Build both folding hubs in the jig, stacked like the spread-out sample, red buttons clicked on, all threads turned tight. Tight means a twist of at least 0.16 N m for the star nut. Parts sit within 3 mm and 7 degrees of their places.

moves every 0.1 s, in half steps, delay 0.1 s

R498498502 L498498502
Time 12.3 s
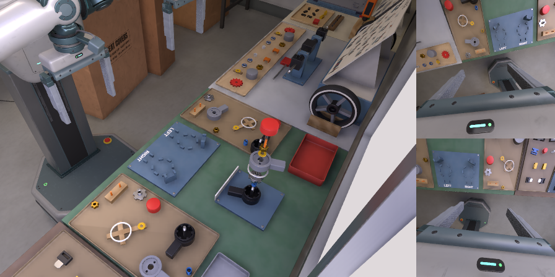C547 R428635399500600500437500422128e363589349 L486629474500600500437500422128e496575558

B504501502
B514502506
R500500500 B527504511
B538506516
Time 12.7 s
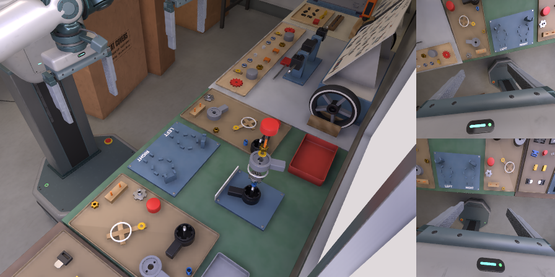C547 R431634399500600500438500421128e366589349 L488628475500600500438500421128e497575558

L507504495 B544508518
B546508519
B543508518
B534506515
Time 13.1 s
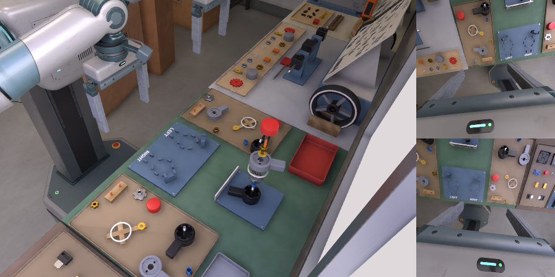C547 R455636393499600500442500418128e389590341 L508629472499600500442500418128e509575556

B522504510
hold
hold
hold
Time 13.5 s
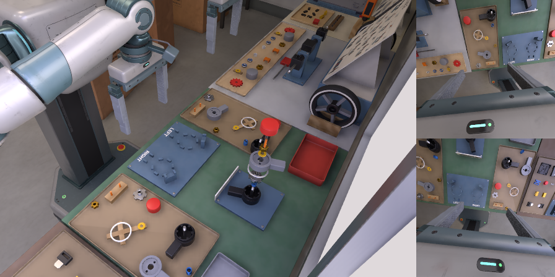C547 R464635393499600500444500417128e403589338 L515629473499600500444500417128e517575557

hold
hold
hold
hold
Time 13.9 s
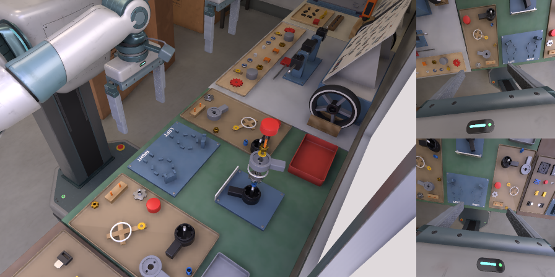C547 R463635393500600500444500417128e402589338 L514629473500600500444500417128e516575557

hold
hold
hold
hold
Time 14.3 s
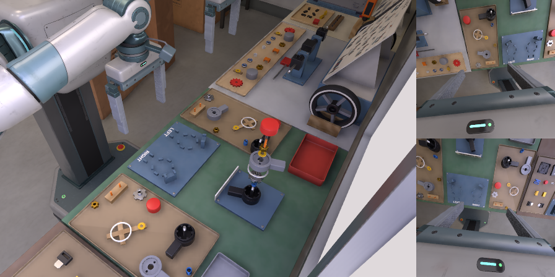C547 R463635393500600500444500417128e402589338 L514629473500600500444500417128e517575557

R500500498500502500500
R503498492500508500500e494488501
R510498477500522500500e486476502
R530498444500554500500e482472501
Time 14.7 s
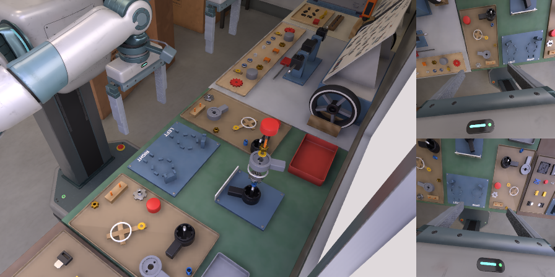C547 R464635392500600500443500418128e402589338 L515629473500600500444500417128e517575557

R550498409500588500500
R571498378500618498500
R581498358498636498460
R587498348498646498460e515494509
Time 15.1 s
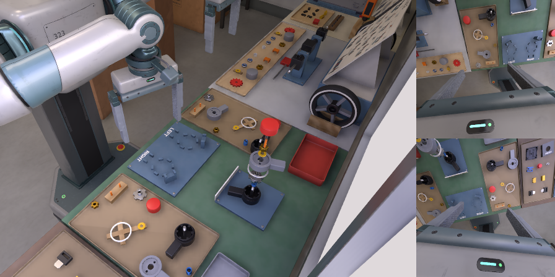C547 R472635379499600501412500452126e400586338 L514629473500600500444500417128e517575557

R585500348498646500467e530492517
R578504361498634500500
R567514382496616499500
R550542411496586497500
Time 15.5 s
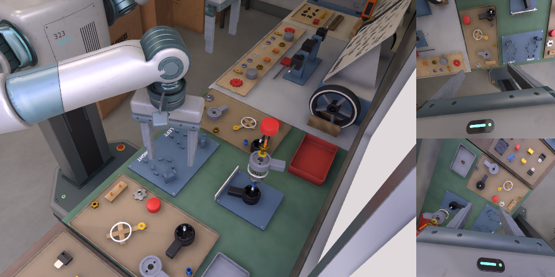C547 R485635356499600501403499526078e402585339 L514629473500600500444500417128e517575557

R532574441496558497500
R516602468498532498500
R505618485
R501626496
